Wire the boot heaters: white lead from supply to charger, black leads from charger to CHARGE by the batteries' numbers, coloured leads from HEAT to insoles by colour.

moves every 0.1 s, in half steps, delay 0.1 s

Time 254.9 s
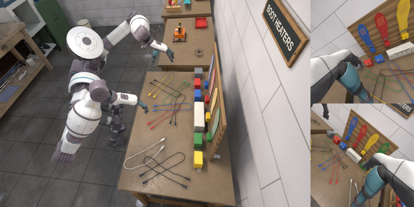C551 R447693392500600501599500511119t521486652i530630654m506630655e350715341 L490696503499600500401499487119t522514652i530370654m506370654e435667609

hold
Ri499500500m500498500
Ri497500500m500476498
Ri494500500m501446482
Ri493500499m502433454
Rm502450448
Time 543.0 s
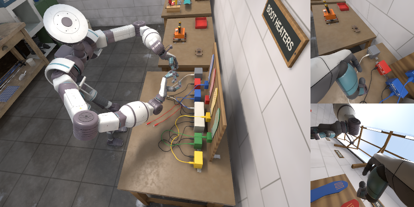C551 R518693453595484526471427562011t524536634i526580635m509555593e396671357 L516734522533577445462458418011t524464633i526420635m509446593e440695626

R483488499 L518492523496562461500
R485488500 L522490521499560458500
R483486503e490488493 L523490521502558455500e437498562
R481486503 L523488521507556450500
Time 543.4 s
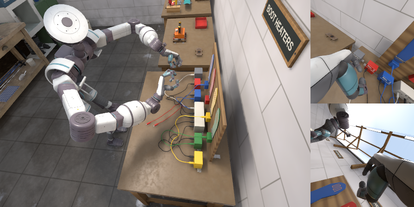C551 R515690453595484526472426561011t524536634i526580635m509555593e393670355 L519732526525569432422473444011t524464633i526420635m509446593e426696643

R481486503 L526488520510554448500
R482488501 L525492518513550447500
R481486503 L528490517515546446500
R481488503 L527492514517544442500
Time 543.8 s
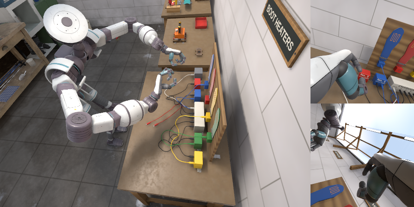C551 R511687454595484526472427562011t524536634i526580635m509555593e390669353 L524729529524567429403509476011t524464633i526420635m509446593e416696652

R481486503 L528490515518542440500
R481486503 L527492514521540439500
R483488503 L527492514521536439500
R484488502 L529494513521534437500
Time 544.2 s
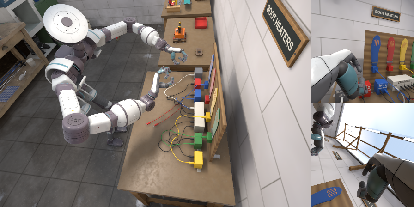C551 R507685455595484526472427562011t524536634i526580635m509555593e387668351 L529727532531566432413549508011t524464633i526420635m509446593e413697654

R481486503e487492494 L529496513520532435500
R482486501e485490493 L530496511520530435500
R481486503e487492494 L529498513520528435500e501548483
R483484503 L533492515521526433500e507574466
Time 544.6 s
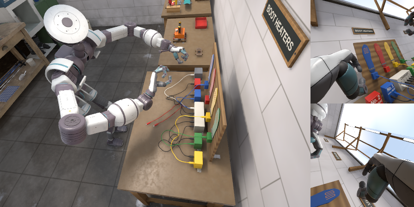C551 R503682455595485526472427562011t524536634i526580635m509555593e384667350 L536726535545560434447578535011t524464633i526420635m509446593e412707653

R481488503 L534496513519524432500e511582457
R481490503 L536506514520522430500
R484486502 L541498516517520429500
R484486502 L543498512516518430500
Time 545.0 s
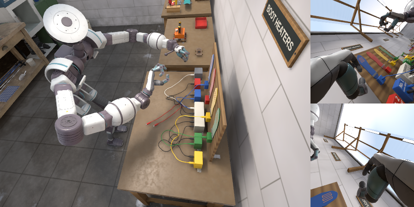C551 R499679456595484526472427562011t524536634i526580635m509555593e381666349 L543723538560544433496585552011t524464633i526420635m509446593e414720645

R481486503 L545498511516516430500
R481486503 L553496513516514430500
R481488503 L562496512512510433500
R484488502 L575492509508502449500
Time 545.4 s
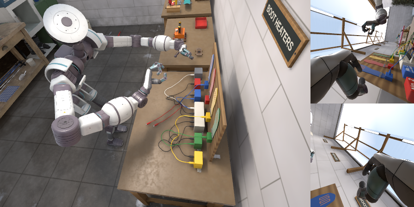C551 R496676456595484526472427562011t524536634i526580635m509555593e378665347 L553722541568520430541569559011t524464633i526420635m509446593e423728633

R487490501 L581492505504496467500
R488492501 L569490502502492486500
R491494500 L547494499502492496500
L522498499
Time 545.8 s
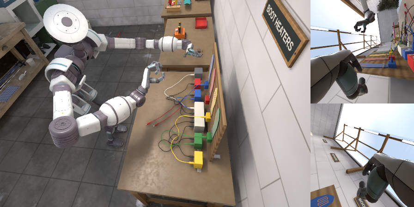C551 R493675456595485526472426562011t524536634i526580635m509555593e376665346 L567720542572506431554557562011t524464633i526420635m509446593e435728617

L506498501
hold
hold
hold
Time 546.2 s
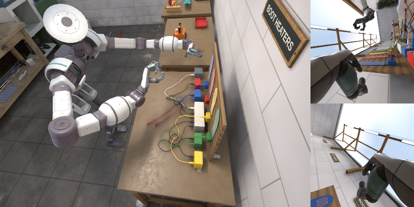C551 R493674457595484526471427562011t524536634i526580635m509555593e375665346 L569720543573507432553557563011t524464633i526420635m509446593e436727615

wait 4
R501502498
R504506500499500502500
R509512500496502505500
R516522503492502508500
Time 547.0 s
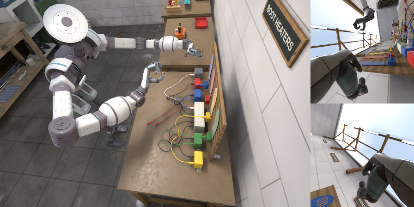C551 R493675456595485526472427562011t524536634i526580635m509555593e375665346 L569720542573507432553557563011t524464633i526420635m509446593e436727615

R523532502489504510500
R531542503485504513500
R536552503481504518500
R539562502479504522500
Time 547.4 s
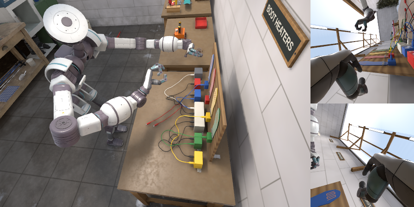C551 R498681457597493524478430568011t524536634i526580635m509555593e377665347 L569720542573507432553557563011t524464633i526420635m509446593e436727615

R539570500476504524500
R540580498473504527500
R539588496472504529500
R536594494470504533500
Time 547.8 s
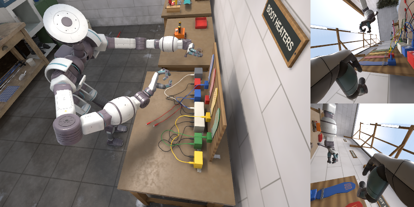C551 R506696457597512521491439579011t524536634i526580635m509555593e381664349 L569720542573507433552557563011t524464633i526420635m509446593e436727615

R531600490467502534500
R524602486466500537500e526494516
R516606483465498539500e523496512
R506604481467496540500
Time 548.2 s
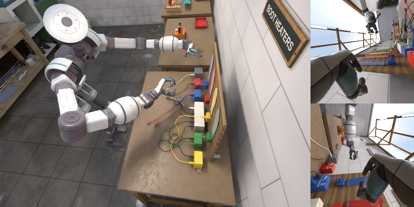C551 R513718455592538514504458591011t524536634i526580635m509555593e386663351 L569720542573507433552557563011t524464633i526420635m509446593e436727615

R498604479466492542500
R491598476467490544500
R479596473467490544500e533484524
R471588472469488545500e534474526
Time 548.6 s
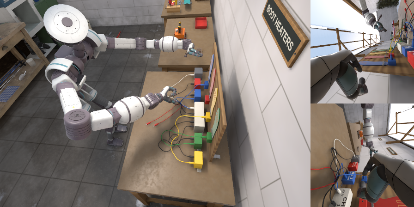C551 R513740451577564505507483598011t524536634i526580635m509555593e391664354 L569720542573507433553557563011t524464633i526420635m509446593e436727616

R463572475472486544500e537476530
R454570475474484548500e534490526
R452554474477482547500e532490525
R448544475480480546500e532496525
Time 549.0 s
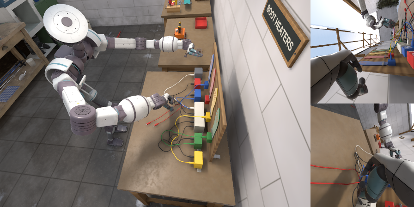C551 R504758445554584497499504600011t524536634i526580635m509555593e398661359 L569720542573507433553557563011t524464633i526420635m509446593e436727615

R444534477482480545500e529494524
R444520479486480542500e532490527
R445512480487480540500e530492526
R449504482489480539500e530496526
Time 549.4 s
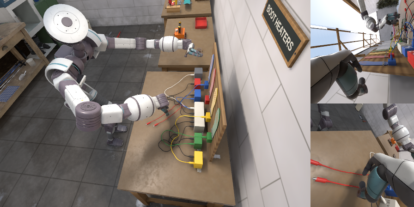C551 R492766440527596491482514597011t524536634i526580635m509555593e403660364 L569720542573507432553557563011t524464633i526420635m509446593e436727615

R452496485492480538500
R456492487495480535500
R460488487496482533500
R464482488498484530500
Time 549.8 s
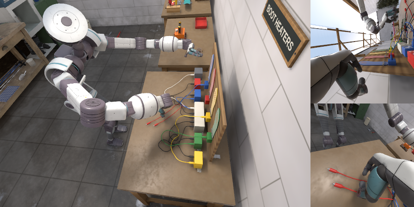C551 R481766436504599488465512593011t524536634i526580635m509555593e408660368 L569720542573507433552557563011t524464633i526420635m509446593e436726615

R469482491498486525500
R473482492498488523500e518492519
R479484493500488520500
R483484494500490515500
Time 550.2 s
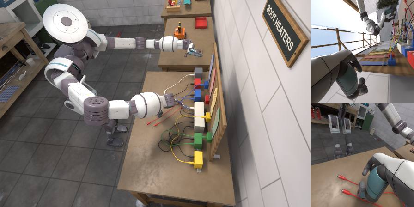C551 R473762434487598487453506588011t524536634i526580635m509555593e411660371 L569720542573507432553557563011t524464633i526420635m509446593e436727615

R489486495499492513500
R491492496500496511500
R495498498
hold
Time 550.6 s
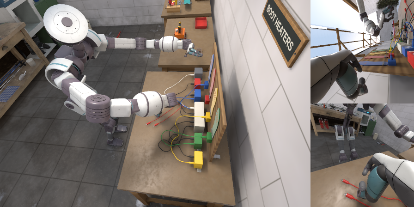C551 R470760433479597486448501585011t524536634i526580635m509555593e413659373 L569720542573507432553557563011t524464633i526420635m509446593e436727616

hold
R500500500500498500500
hold
R500500500500500500500
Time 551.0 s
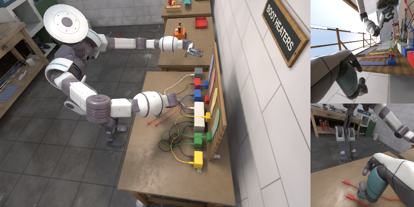C551 R470759433478597486447500585011t524536634i526580635m509555593e413660373 L569720542573507432553557563011t524464633i526420635m509446593e436727616

R495504498
R487510494500502500500e486516483
R481520489500504500500e479532473
R478530486500506500500
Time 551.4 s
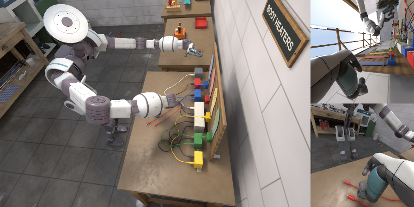C551 R468761432478596486448501585011t524536634i526580635m509555593e412661372 L569720543573507432553557563011t524464633i526420635m509446593e436727615

R478536486500506500500
R479534488500506500500
R480536491e484530482
R480536491500504500500e479540478
